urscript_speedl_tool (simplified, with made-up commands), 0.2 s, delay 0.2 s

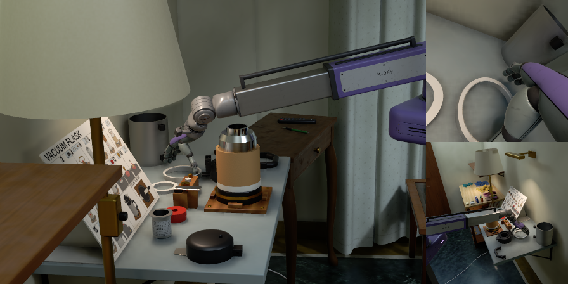R -129 664 1981, 1 100 -1, -64 1 77, 93, tips 15 -26 115, 21 120 109, 4 121 113, -13 121 109, -30 116 87. Base. Camera 694, -1 28 96, 100 4 0

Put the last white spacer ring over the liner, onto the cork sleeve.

speedl(in_tool([0.001, -0.002, 0.039, 0.00, 0.00, 0.00]), a=5)
rq_move(2)
set_thumb([0.000, 0.000, 0.000])
set_index([0.000, 0.000, 0.000])
set_middle([0.000, 0.000, 0.000])
set_ring([0.000, 0.000, 0.000])
set_little([0.000, 0.000, 0.000])
set_base([0.000, 0.000, 0.00])
